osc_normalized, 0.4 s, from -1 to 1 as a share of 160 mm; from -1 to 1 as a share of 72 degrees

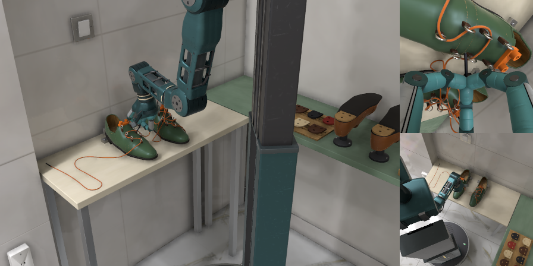R 300 -343 102, 23 -50 -84, 52 -66 54, 0, tips 0 -8 137, 7 4 137, -7 4 136. Base. Camera 148 1215 934, -4 -87 -49, -100 5 -1

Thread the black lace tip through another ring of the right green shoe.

[0.164, -0.063, 0.041, -0.059, -0.141, -0.250, 1.00, 0.000, 0.009, -0.003, -0.012, -0.006, -0.009, 0.012, -0.006, -0.012, 0.000, 0.000, 0.000]
